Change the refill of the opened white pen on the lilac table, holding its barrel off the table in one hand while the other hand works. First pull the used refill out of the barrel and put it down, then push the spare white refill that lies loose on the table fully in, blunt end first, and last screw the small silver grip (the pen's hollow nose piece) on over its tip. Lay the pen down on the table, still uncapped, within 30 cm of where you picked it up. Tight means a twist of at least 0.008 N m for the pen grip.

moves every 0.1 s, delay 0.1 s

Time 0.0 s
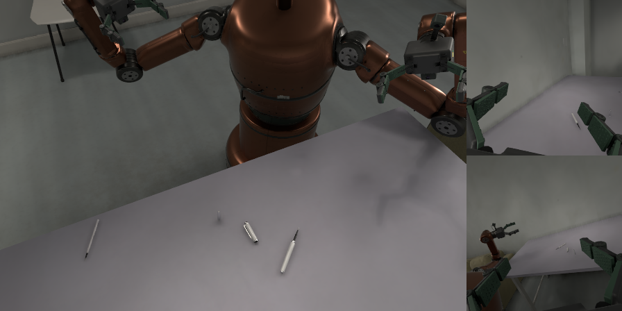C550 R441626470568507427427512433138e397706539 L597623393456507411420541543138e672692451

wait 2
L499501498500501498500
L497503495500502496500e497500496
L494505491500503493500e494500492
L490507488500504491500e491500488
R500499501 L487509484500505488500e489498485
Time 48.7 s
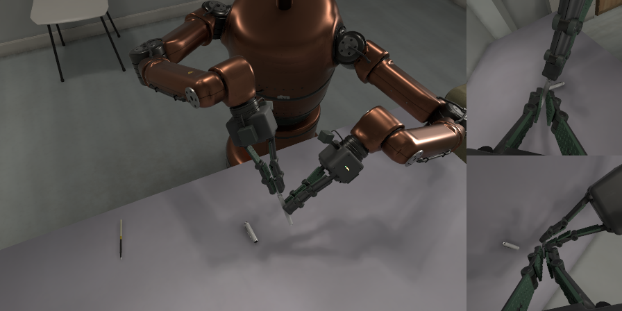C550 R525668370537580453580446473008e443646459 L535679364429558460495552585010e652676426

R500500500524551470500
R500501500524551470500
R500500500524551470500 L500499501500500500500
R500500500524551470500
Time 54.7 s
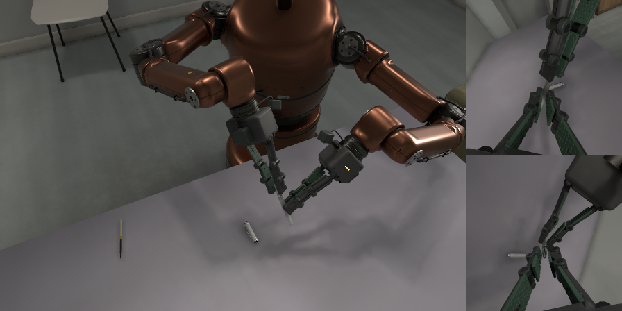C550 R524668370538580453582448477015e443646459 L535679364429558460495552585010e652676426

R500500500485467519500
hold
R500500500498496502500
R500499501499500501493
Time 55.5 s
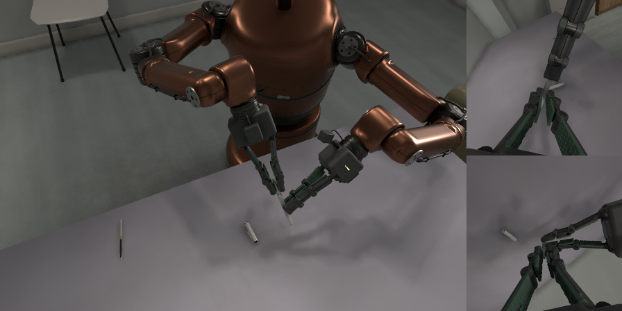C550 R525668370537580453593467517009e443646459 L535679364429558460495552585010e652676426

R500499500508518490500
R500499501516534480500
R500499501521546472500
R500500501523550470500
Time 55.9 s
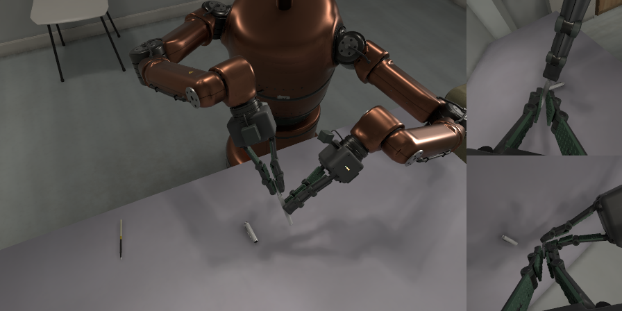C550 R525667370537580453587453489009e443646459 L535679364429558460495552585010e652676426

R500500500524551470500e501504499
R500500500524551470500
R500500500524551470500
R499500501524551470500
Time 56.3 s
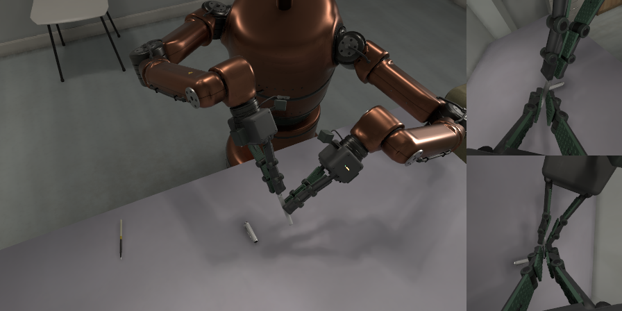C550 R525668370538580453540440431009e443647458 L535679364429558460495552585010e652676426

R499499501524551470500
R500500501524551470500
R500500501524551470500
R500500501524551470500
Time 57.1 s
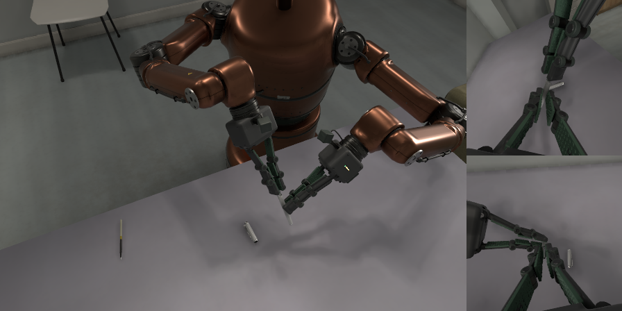C550 R525668370538580453417508445009e443648458 L535679364429558460495552585010e652676426

R500500501524551471500
R500500501524551470500
R500500501524551470500
R500500501524551470500
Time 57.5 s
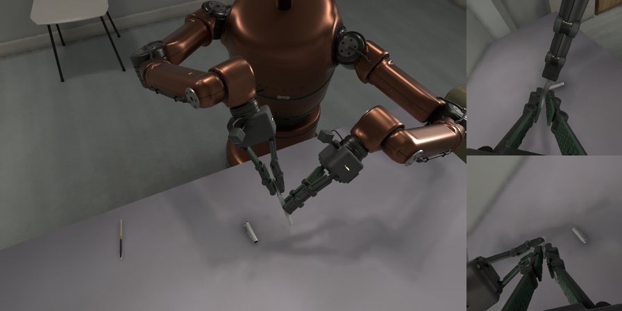C550 R525668370538580453413547511009e443648458 L535679364429558460495552585010e652676426

R500500501524550470500
R501500501524551470500e502505499
R501500501524551470500
R501500501524551470500
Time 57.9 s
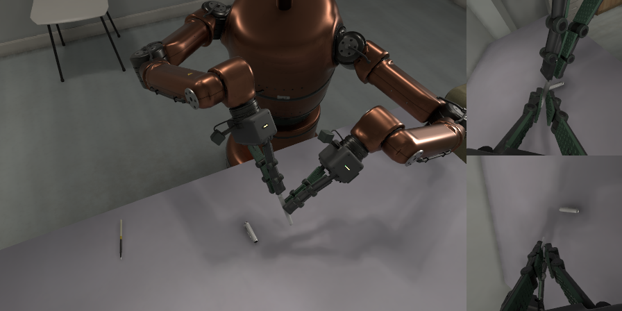C550 R524668370538580453460560569009e444649458 L535679364429558460495552585010e652676426

R501500501524550470500
R500500501523548472500
R500500501516533480500
R501499501508517490500
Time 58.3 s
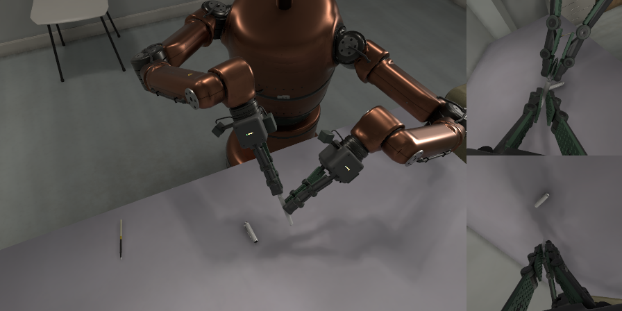C550 R524668370538580453528538588009e444650458 L535679364429558460495552585010e652676426

hold
hold
hold
R500499501500499500506
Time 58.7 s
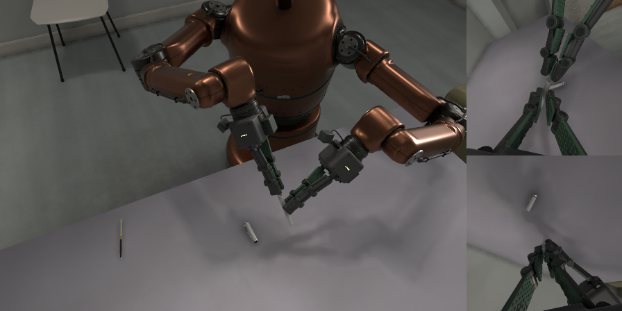C550 R525668370538580453538533586009e444650458 L535679364429558460495552585010e652676426

hold
hold
hold
R500499500495491506500
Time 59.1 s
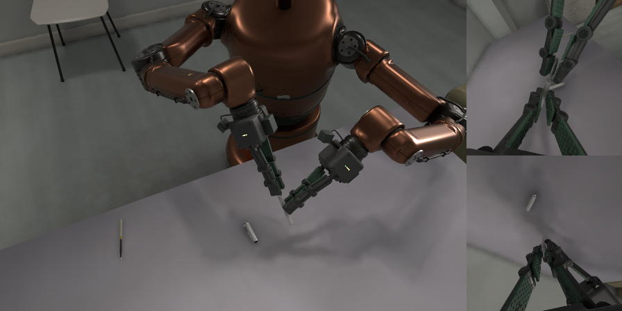C550 R525668370538580453537533587015e444650458 L535679364429558460495552585010e652676426

R500499500487474515500
R500499500480459524500
R499500501477451529500
R499500501477450530500
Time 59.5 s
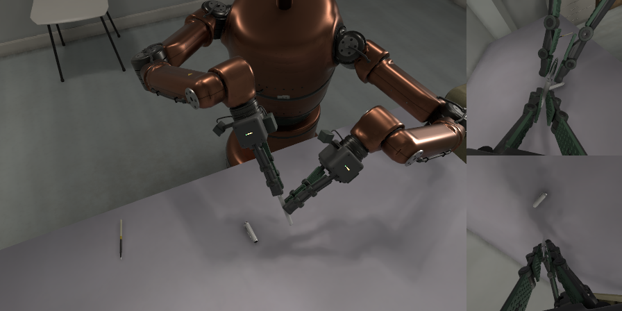C550 R525668370538580453500551586015e444650458 L535679364429558460495552585010e652676426

R500500501476449530500
R500499500476449530500
R500499500476449530500
R500499501476449530500
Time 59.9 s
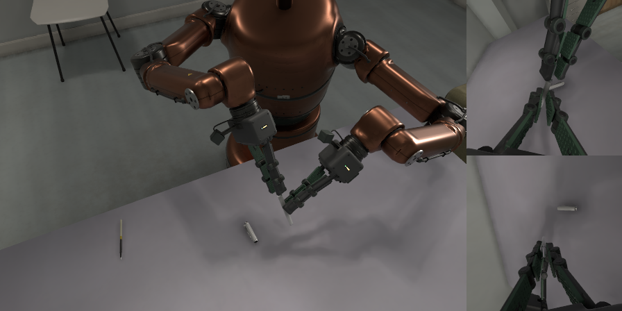C550 R525668370538580453435559548015e444649458 L535679364429558460495552585010e652676426

R500499501476449530500
R500499501476449530500
R500499500476449530500
R500499500476449530500
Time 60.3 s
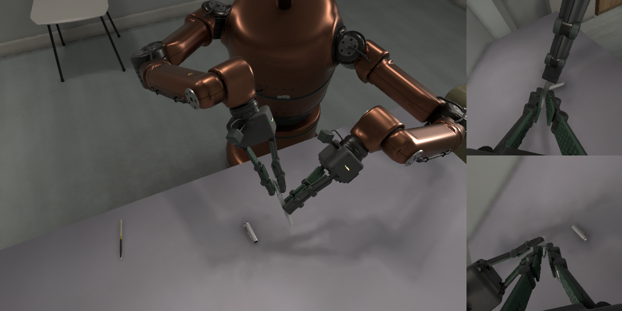C550 R525668370538580453407533481015e444648458 L535679364429558460495552585010e652676426

R499500500476449530500
R499500501476449530500
R500500501476449530500
R500499501476449530500
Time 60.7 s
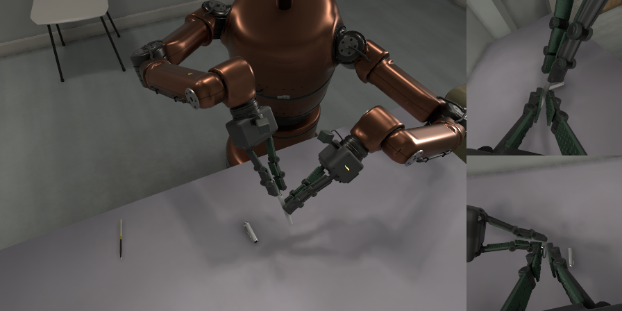C550 R525668370537580453434487426015e443648458 L535679364429558460495552585010e652676426

R500499500476449530500
R500499500476449530500
R500500500477449530500
R500500501477449530500
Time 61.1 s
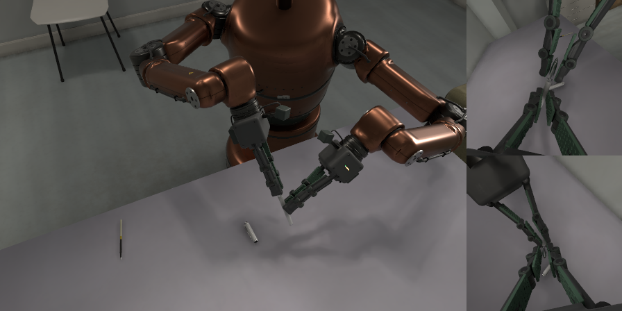C550 R525668370537580453500449414015e443647458 L535679364429558460495552585010e652676426

R500499501477449530500
R500499501476449529500
R500499500476449529500
R500500500476449530500
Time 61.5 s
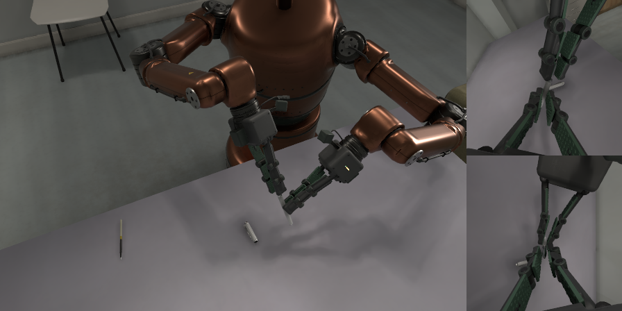C550 R525668370538580453565441452015e443647459 L535679364429558460495552585010e652676426

R500500501476449530500
R500499501480459525500
R500499501488475515500
hold
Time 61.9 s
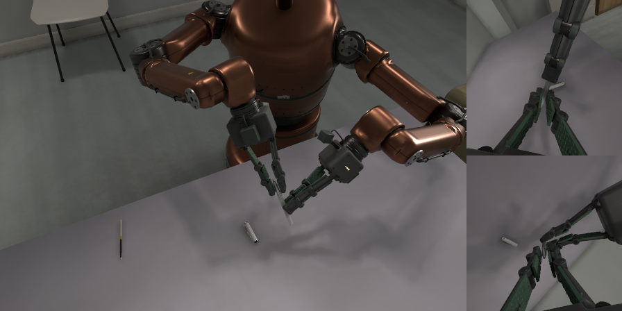C550 R525668370537580453592464512015e443647459 L535679364429558460495552585010e652676426

hold
R500499501500500500493
hold
hold
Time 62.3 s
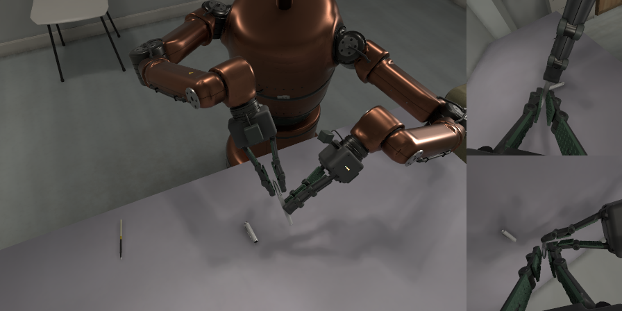C550 R525668370537580453593467517011e443646459 L535679364429558460495552585010e652676426

hold
R500500500505510494500
R500500500512526484500
R500500500519542475500
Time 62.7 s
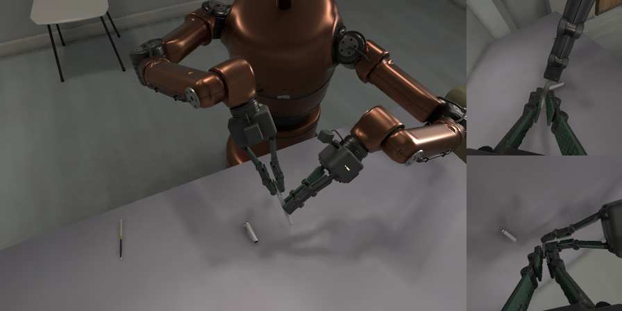C550 R525668370537580453592463511009e443647459 L535679364429558460495552585010e652676426

R500500500523549471500
R500499500524551470500
R500499501524551470500
R500500501524551470500
